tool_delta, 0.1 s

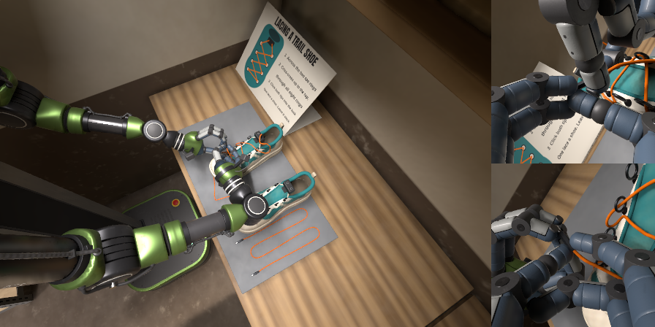R -64 672 355, -13 40 91, 78 60 -15, 0, tips 0 -8 145, 12 6 145, -12 -21 97. L -62 660 386, 98 -18 5, 18 90 -38, 0, tips 0 4 129, 12 -5 131, -12 -4 131. Base. Camera 800, 0 91 41, 100 0 0

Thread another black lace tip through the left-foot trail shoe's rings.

R500500500t500503499i500495498m500499500 L500500500500500500507t500511501i500492500m500491500 B500500500
